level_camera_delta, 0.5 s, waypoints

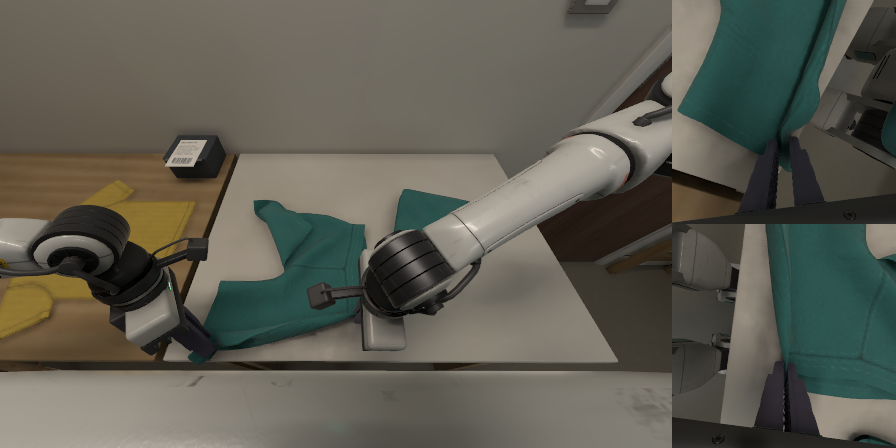R 48 467 119, -9 99 8, 0 -8 100, 3. L -234 464 71, 13 96 -24, 60 -27 -76, 15. Base. Head 0 54. Camera 1291, 0 81 58, 100 0 0

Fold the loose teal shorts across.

R500500500500500500527 L500499500500500500515 B500500500 E500500
